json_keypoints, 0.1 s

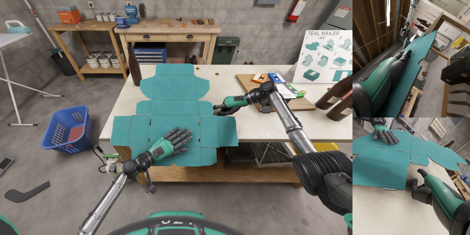R 556 -245 893, 3 17 -98, 23 96 18, 0, tips 32 83 87, 26 144 96, 6 40 64, -10 38 59, -21 37 55. L 414 6 837, 62 -40 -67, -24 72 -65, 30, tips 56 -104 74, 27 -144 97, 4 -154 102, -18 -145 97, -40 -122 86. Base. Head 0 45. Camera 101 0 1385, 67 0 -74, 0 -100 0
{"right": {"points": [551.6, -265.9, 1011.2, 553.3, -254.7, 891.4, 557.9, -235.5, 894.9], "thumb": [31.5, 83.5, 87.4], "index": [26.5, 143.7, 96.4], "middle": [5.5, 40.4, 63.7], "ring": [-9.9, 38.0, 59.0], "little": [-21.0, 37.4, 54.6]}, "left": {"points": [338.9, 54.1, 917.4, 407.6, 23.7, 820.5, 419.5, -12.2, 853.1], "thumb": [55.6, -103.9, 74.3], "index": [26.7, -143.8, 96.6], "middle": [4.4, -154.0, 101.8], "ring": [-18.0, -145.3, 97.3], "little": [-39.7, -122.2, 86.3]}, "base": [0.0, 0.0, 0.000], "head": [0.002, 0.786]}

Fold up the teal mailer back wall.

{"right": {"points": [559.0, -236.5, 1008.8, 560.9, -218.8, 889.7, 564.3, -199.7, 894.3], "thumb": [32.1, 83.4, 87.1], "index": [26.6, 143.7, 96.4], "middle": [5.5, 40.4, 63.6], "ring": [-10.0, 38.0, 59.1], "little": [-20.2, 37.3, 54.7]}, "left": {"points": [340.0, 54.0, 915.7, 408.5, 23.6, 818.8, 420.4, -12.0, 850.9], "thumb": [55.6, -104.4, 74.5], "index": [26.7, -143.3, 96.3], "middle": [4.4, -152.9, 102.2], "ring": [-18.0, -144.3, 97.4], "little": [-39.9, -122.9, 84.5]}}
